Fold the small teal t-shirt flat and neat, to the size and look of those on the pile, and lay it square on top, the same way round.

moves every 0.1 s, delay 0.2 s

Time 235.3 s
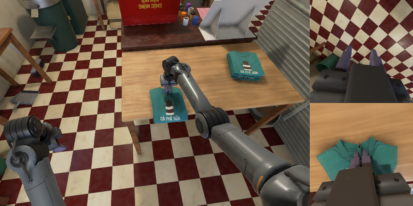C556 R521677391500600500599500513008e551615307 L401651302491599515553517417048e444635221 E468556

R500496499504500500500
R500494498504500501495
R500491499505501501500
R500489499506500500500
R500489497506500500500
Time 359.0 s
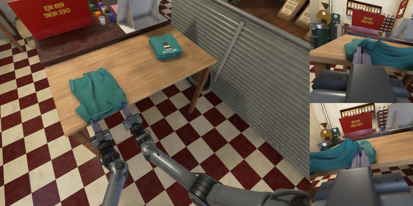C556 R458670360448478583585500553004e545647255 L422670337448478583585500553004e461641216 E468556

R500502499500500500526 L500501500500499500526
R500501500 L500501501
R500501501500500500526 L501501501500500500510
L500501500
R499501500
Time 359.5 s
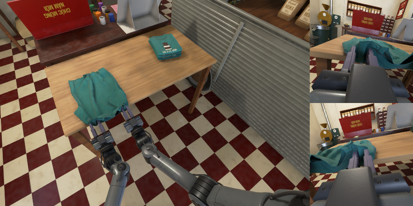C556 R459671359448478582585500553030e545647255 L422671336448478582585500553035e462640217 E468556

L500501500
R500501500
L500501500
R500501499
R502501496 L502502497
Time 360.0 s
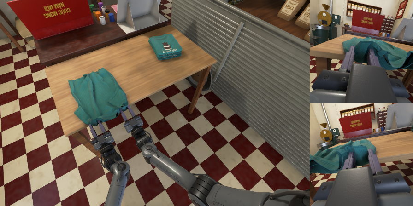C556 R459672359448478583585500553035e545647255 L422672336448478583585500553035e462640217 E468556

R504501493499500500500 L504502493499500499500
R507502489498500499500 L507502489
R508503486 L509502486498500499500e496509482
R509502487499500499500 L509502486498500499500e495509481
R508501488498500499500 L508502488499500499500
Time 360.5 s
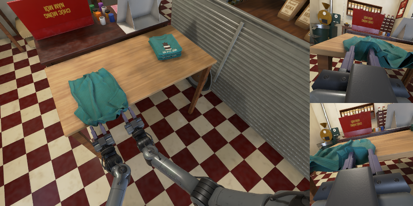C556 R461673355448480583585500553035e549649251 L424673332448479583585500553035e462643211 E468556

R507501489 L506501490499500499500
R506501492499500499500 L505500491499500499500
R502501496 L503500495
R500500499
hold
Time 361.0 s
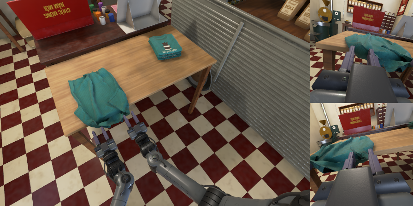C556 R465673349447483583585500553035e554650246 L428674326447483583585500553035e461647203 E468556

hold
hold
hold
hold
hold
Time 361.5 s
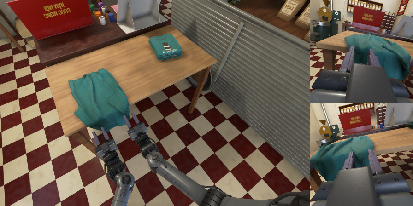C556 R464674349447483583585500553035e554650245 L428673326447482583585500553035e461647203 E468556

hold
hold
hold
hold
hold
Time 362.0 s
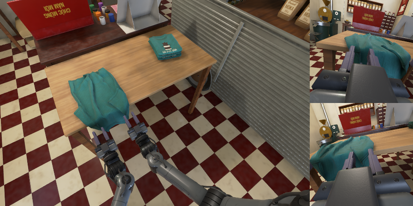C556 R464673349447483583585500553035e554650245 L428673326447482583585500553035e461647203 E468556

hold
hold
hold
hold
hold
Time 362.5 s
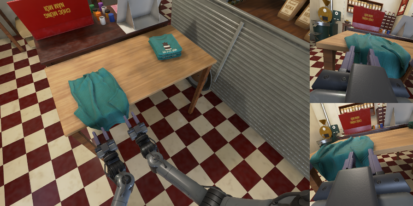C556 R464673349447483583585500553035e554650245 L428673326447482583585500553035e461647203 E468556

hold
hold
hold
hold
hold
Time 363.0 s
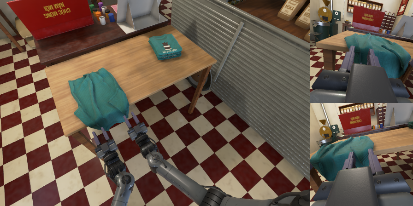C556 R464673349447483583585500553035e554650245 L428673326447482583585500553035e461647203 E468556

hold
hold
hold
R500498500 L500498500499500500500
R500495500499500499500 L500496500498500499500
